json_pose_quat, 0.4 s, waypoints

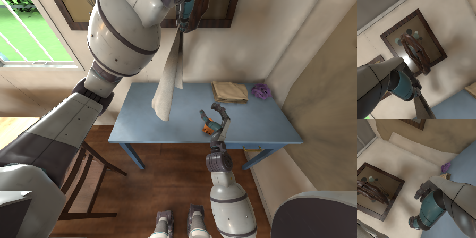R 504 -150 1099, 84 52 17, 53 -85 -1, 59, tips 21 18 153, 30 97 155, 5 98 155. L 615 -12 1424, 53 -3 -85, -85 4 -53, 0, tips 20 -47 154, 30 -59 154, 5 -63 155. Base. Head 0 52. Camera 96 5 1543, 62 0 -79, 0 -100 0
{"right": {"position": [0.504, -0.150, 1.099], "rotation": [0.213, -0.619, -0.175, -0.735], "gripper": 0.059, "thumb": [0.021, 0.018, 0.153], "index": [0.030, 0.097, 0.155], "middle": [0.005, 0.098, 0.155]}, "left": {"position": [0.615, -0.012, 1.424], "rotation": [0.188, -0.663, 0.695, -0.204], "gripper": 0.000, "thumb": [0.020, -0.047, 0.154], "index": [0.030, -0.059, 0.154], "middle": [0.005, -0.063, 0.155]}, "base": [0.000, 0.000, 0.000], "head": [0.001, 0.908]}

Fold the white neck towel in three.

{"right": {"position": [0.507, -0.154, 1.097], "rotation": [0.215, -0.620, -0.175, -0.734], "index": [0.030, 0.098, 0.155]}, "left": {"position": [0.619, -0.017, 1.422], "rotation": [0.189, -0.664, 0.695, -0.201], "thumb": [0.022, -0.057, 0.151], "index": [0.029, -0.054, 0.152], "middle": [0.006, -0.058, 0.153]}, "base": [0.001, -0.002, -0.003], "head": [0.003, 0.909]}
